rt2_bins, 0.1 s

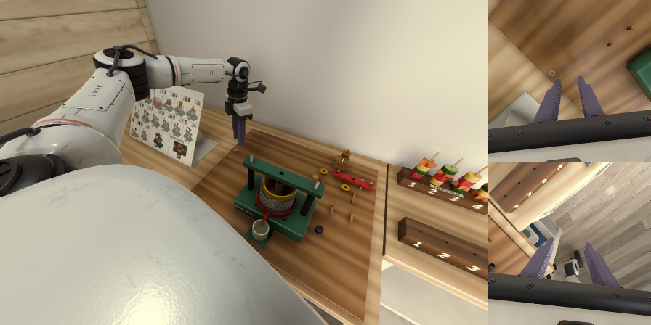R 490 -280 205, 0 0 -100, -50 -87 0, 60. L 510 487 110, -1 0 -100, -31 -95 1, 33. Base. Head 46 45. Camera 127 59 550, 49 51 -71, 72 -69 0

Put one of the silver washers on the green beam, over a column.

0 128 128 128 128 128 128 135 131 137 117 128 128 130 190 128 128 128 128 128
